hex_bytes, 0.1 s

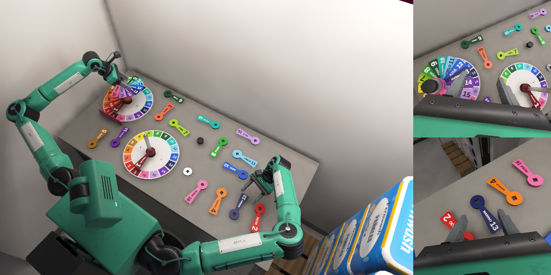R 185 1276 495, -60 70 -38, -54 -1 84, 64. L -402 1080 1013, 51 84 19, 34 0 -94, 64. Base. Camera 1371, 0 84 54, 100 1 0

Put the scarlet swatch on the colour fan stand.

76B7398078117F57E76B68008008008008008006C1800800800
